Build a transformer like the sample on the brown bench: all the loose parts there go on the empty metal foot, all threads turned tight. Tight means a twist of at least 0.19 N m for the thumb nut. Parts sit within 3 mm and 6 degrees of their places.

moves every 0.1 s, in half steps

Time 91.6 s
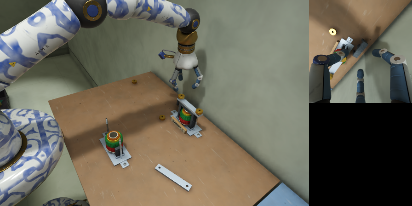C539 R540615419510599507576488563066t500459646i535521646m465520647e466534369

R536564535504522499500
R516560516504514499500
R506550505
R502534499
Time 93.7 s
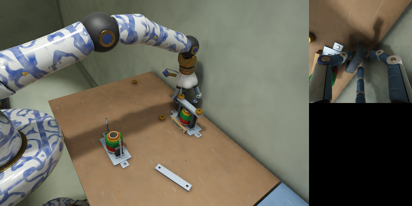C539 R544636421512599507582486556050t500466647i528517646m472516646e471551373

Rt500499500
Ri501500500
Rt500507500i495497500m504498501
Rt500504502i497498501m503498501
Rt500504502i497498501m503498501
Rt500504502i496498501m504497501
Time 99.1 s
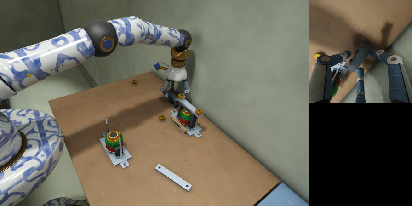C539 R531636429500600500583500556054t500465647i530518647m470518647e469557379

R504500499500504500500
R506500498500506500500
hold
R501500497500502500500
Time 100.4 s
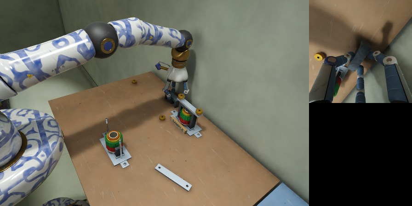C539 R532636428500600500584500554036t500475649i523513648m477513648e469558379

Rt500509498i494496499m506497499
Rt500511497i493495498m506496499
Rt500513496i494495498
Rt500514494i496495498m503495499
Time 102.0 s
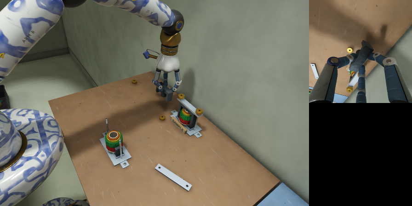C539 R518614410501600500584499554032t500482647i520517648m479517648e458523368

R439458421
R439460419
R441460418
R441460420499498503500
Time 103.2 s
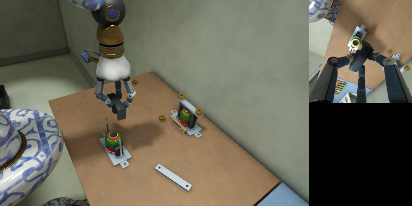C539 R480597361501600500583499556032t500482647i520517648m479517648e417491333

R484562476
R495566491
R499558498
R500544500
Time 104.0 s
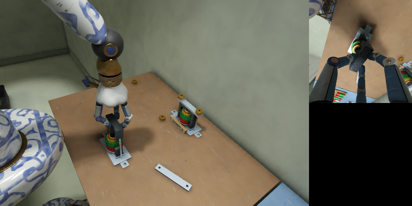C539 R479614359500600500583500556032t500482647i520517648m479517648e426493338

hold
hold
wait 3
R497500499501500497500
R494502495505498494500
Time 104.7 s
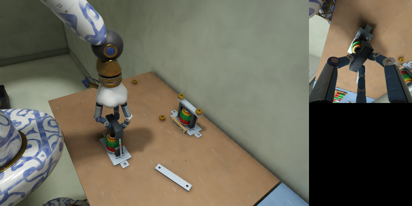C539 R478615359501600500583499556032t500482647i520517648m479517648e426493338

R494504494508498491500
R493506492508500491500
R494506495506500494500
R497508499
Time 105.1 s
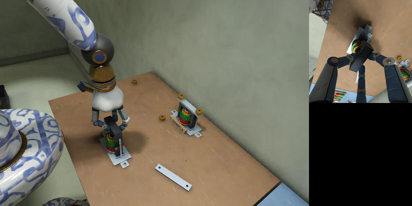C539 R477616358507600505582492556032t500482647i520517648m479517648e424492336

R498510501
R500508500
R500508500
R499508498
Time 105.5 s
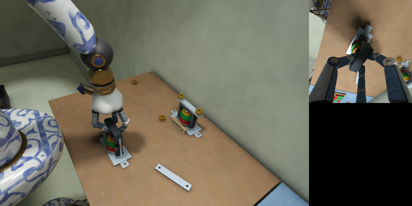C539 R477618358507600505582491557032t500482647i520517648m479517648e425493336

R500510500
R500508500
R500508500
R500508500
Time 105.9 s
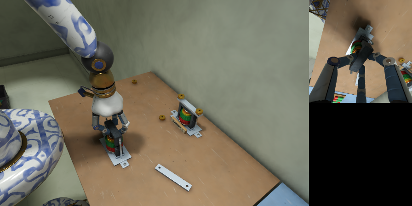C539 R477621358507600505582491557032t500482647i520517648m479517648e427494337

R500510500
R500510500
R500508500
R498508501
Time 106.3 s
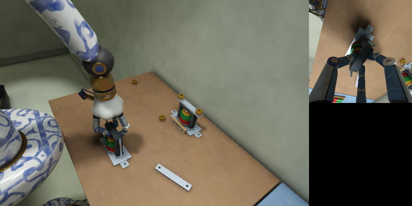C539 R477623358507600505582491557032t500482647i520517648m479517648e429494338

R498508501
R500508500
R499506498
R500498500t500509496
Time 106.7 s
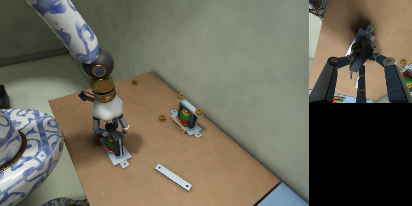C539 R477624358507600505582491557032t500482647i520517648m479517648e431495339

Rt500508497
hold
hold
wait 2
Rt500508497i497494499m502495499
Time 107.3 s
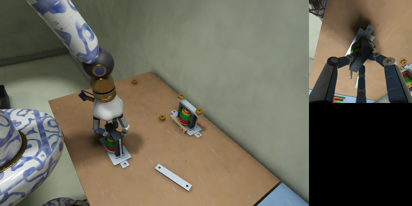C539 R477624358507600505582491557032t500481647i520517648m479517648e430495339

Rt500496502i506500502m493500502
R500500500t500472506i525511504m475511504
Rt500449503i542520501m458520501
Rt500446499i544522496m458522496
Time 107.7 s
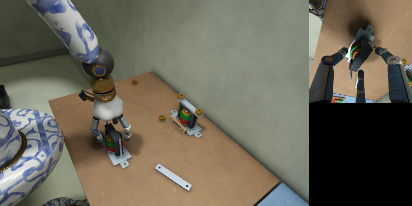C539 R477624358507600505582491557099t500445653i550530653m450530652e431495339

Rt500464494m471515494
Rt500481494
Rt500491497m495503498
hold
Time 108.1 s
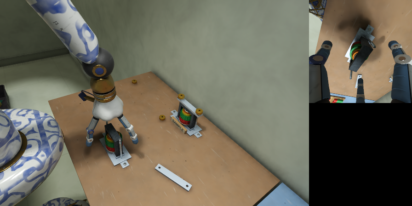C539 R477624358507600505582491557142t500417647i571541647m429541647e431495339

Rt500499500
R503494497500498500500t500512500i495498500m504497500
R513484494500496500500t500513500i491495500m509494500
R529482487499494503500t500511500i490495500m510494500
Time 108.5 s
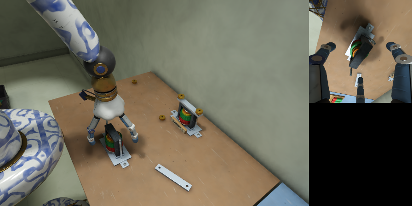C539 R479622357506600506581492558130t500428647i564537647m436537647e430494338

R549490476499490503500t500507499i491495499m509495499
R569500468499488503500t500506500i491495500m509495500
R582508461497486503500t500505500i491494500m510495500
R588514460496484501500t500506500i490494500m510494500
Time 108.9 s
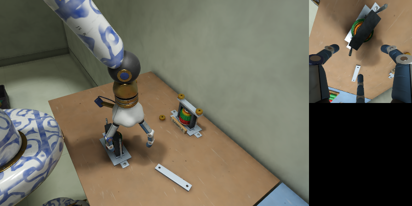C539 R494623350503600504575495566108t500435647i553531647m447530647e439498337

R588516460496482501500t500507500i491494500m510494500
R587518458496482501500t500507500i490495500m510494500
R587520458496484501500t500508500i490494500m510494500
R586524460496484501500t500508500i490494497m510494496
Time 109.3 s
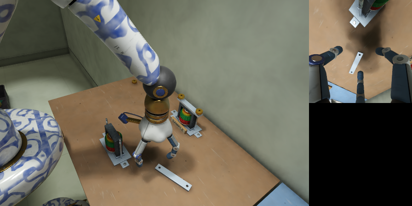C539 R513627341501600502566498575084t500445647i541524647m459523647e453506335

R584528461498484501500t500508499i490494492m510494491
R575534466498484501500t500508500i490494489m511494488
R557540474497488499500t500510498i490494489m510495490
R533544485497492499500t500512492i496498494m504498494
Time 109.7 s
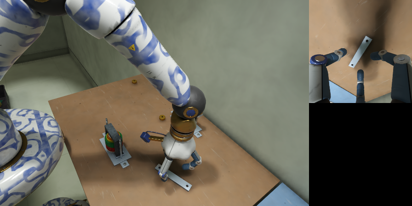C539 R527634334499600501558500581056t500456645i528516635m473516634e466516332

R513540496t500512489i497498496m503498497
R504532499t500512489i498499499
R500524500499500498500t500507497i497499498m502499499
R498516501t500501502i493496497m506496497
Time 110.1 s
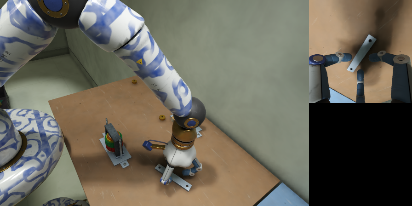C539 R528641334500600500557500582044t500469635i525515632m475515632e470521332

R498508501t500497501i499500500m501500500
Rt500501496m499501501
R500500500t500501497i501501501m499501501
Rt500504498i496497498m504497498
Rt500499500i501500500m499500500
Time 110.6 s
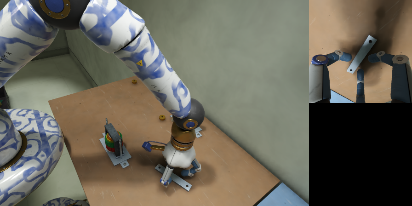C539 R528642334500600500558500582041t500469634i523514632m476514632e471522332

Rt500502498i498498499m502499499
Rt500501499i503502501m497502501
hold
R500502500
R501508502
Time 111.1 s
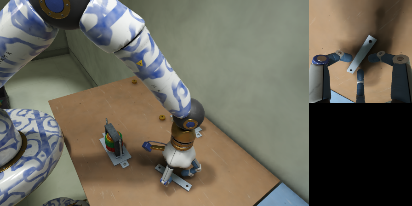C539 R528642334500600500558500582042t500471632i525514632m475514632e471522332

R503510501
R503512501
R500512500
R498510501
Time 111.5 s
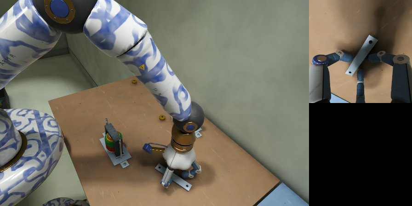C539 R528644334500600500558500582042t500471633i525515632m475514632e472523332

R498510501
R500512500
R500512500
R500510500
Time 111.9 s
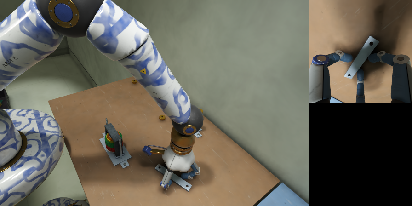C539 R528647334500600500558500582042t500471633i525515632m475514632e473525332

hold
R500500500
Ri501500501m499500501
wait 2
R500500500m499501501
hold
Rt500505500i497498501m503498501
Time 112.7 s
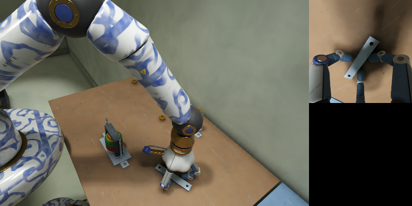C539 R528647334500600500558500582042t500471632i525515632m475514632e473525332

Ri496498500m504498500
Rt500505500i496498500
Rt500503500i495497500m504498500
Rt500503500m504498500
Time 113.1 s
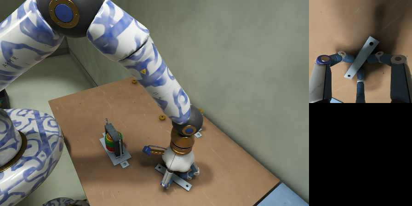C539 R528647334500600500558500582033t500476633i521513633m478513632e473525332

Rt500497500i496497500m504497500
Rt500499499i499499499m501499499
Rt500503498i496497497m503498497
Rt500507497i493496495m506496495
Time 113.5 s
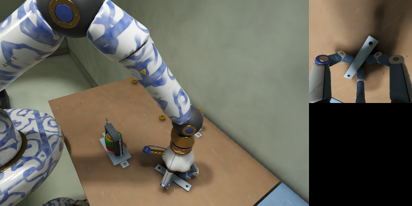C539 R528647334500600500558500582030t500475632i519511632m481511632e473525332

R500500500i492495495m507495495
R500502500t500507497m507495497
Rt500507497i496495498m505495498
R500502500m503495499
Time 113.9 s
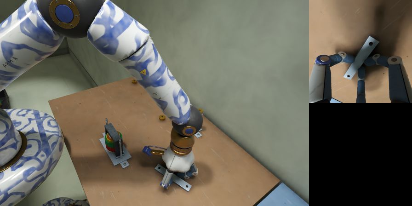C539 R528647334500600500558500582023t500477632i514511630m486511630e473525332

hold
hold
Ri498494499m501495499
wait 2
R500494500
R498486501t500508496i499493498m500494499
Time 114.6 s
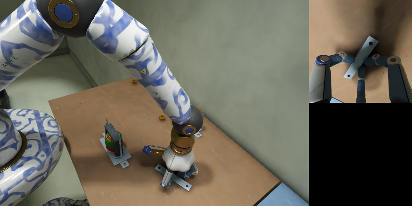C539 R528646334500600500558500582022t500477632i513510631m486511631e473525332

R493472504500502500500
R483458507500506500500t500507497i496495496m503496497
R466448517500510500500
R447444525500512500500
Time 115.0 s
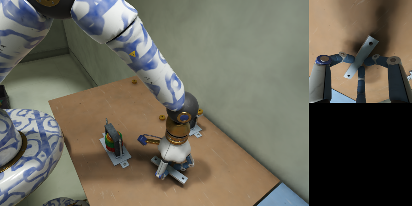C539 R523637337500600500562500579022t500477632i512511631m487511630e467518333

R432442532500514500500
R424440537500516500500
R420442540499516503500
R418444540499518503500
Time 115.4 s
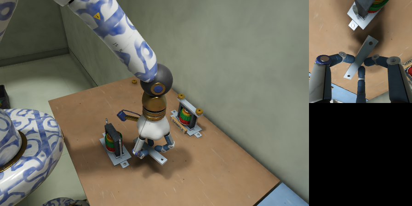C539 R506625345501600500570500571022t500477632i512511630m487511630e452505337

R417444541501518502500
R415444542501516502500
R415446542501516502500
R417454541501516502500
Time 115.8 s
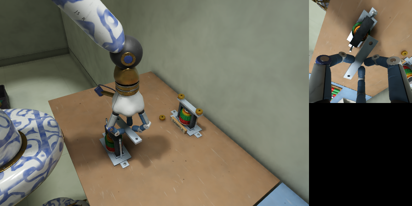C539 R489614354501600500579499562022t500477632i512511630m487511630e434496338

R425472536501514502500
R442492529499512503500
R467516517
R490532507
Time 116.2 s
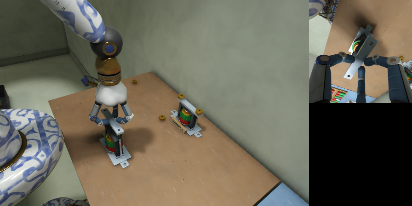C539 R478614359500600500583500556022t500477632i512511630m487511630e425493337

R499530503
R500520500
R499512498
R500508500
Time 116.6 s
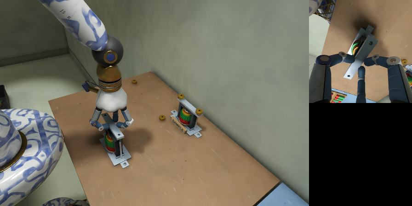C539 R478618359500600500583500556022t500477632i512511630m487511630e429494339

hold
hold
hold
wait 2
R502500499504500499500
